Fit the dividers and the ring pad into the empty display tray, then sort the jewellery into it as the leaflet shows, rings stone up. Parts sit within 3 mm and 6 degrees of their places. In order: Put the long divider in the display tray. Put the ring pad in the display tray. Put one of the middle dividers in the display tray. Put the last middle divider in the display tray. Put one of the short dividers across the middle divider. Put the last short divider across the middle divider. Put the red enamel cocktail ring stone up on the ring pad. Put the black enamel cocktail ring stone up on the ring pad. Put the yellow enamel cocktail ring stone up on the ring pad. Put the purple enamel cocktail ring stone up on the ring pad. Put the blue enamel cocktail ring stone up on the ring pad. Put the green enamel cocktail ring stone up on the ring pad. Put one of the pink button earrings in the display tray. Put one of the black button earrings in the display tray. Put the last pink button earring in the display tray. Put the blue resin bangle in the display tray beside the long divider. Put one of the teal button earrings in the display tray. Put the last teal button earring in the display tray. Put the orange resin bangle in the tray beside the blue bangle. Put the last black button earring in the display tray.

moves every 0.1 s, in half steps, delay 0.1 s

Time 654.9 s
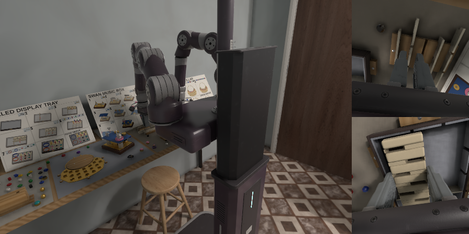C521 R499614513495600496562500422056e517490502 L443611514500600500437500578016e460500473

R503506499505500491500
R499508497504500495500
R497508497503500499500
R499510496
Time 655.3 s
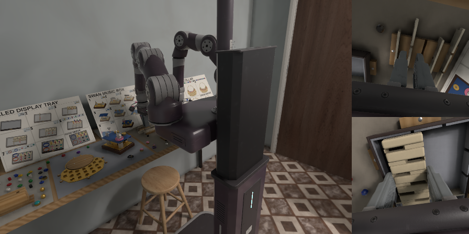C521 R499616513499600499562500422056e512490503 L443611514500600500437500578016e460500473

R501514496
R499514497
R498512499
R501506498
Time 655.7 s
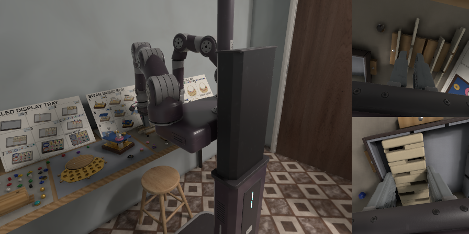C521 R498619513499600499562500422056e511493504 L443611514500600500437500578016e460500473

R501502498
hold
hold
R501500498500500500510
R501498498500500500505
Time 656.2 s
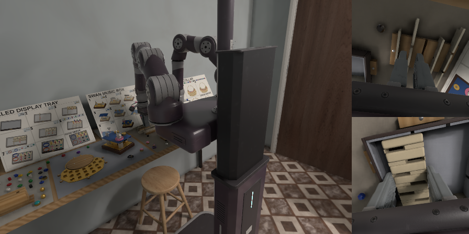C521 R498619513499600499562500422058e510494504 L443611514500600500437500578016e460500473

R500488500
R503476499
R503474497
R501478498500500500533
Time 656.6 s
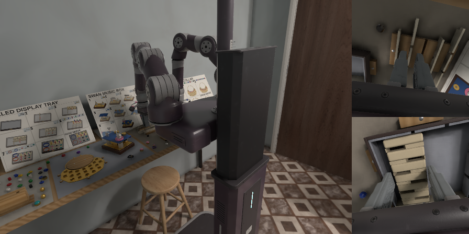C521 R499616513499600499562500422061e512490503 L443611514500600500437500578016e460500473

R497486503
R494492506
R492498510
R490504511
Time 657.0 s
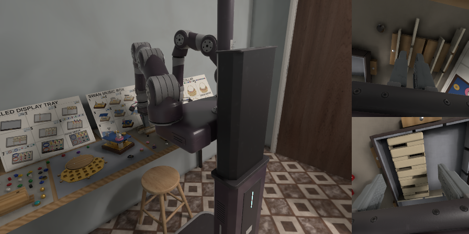C521 R498614514499600499562500422094e513489503 L443611514500600500437500578016e460500473

R493512508
R497518503
R497518501
R497514503
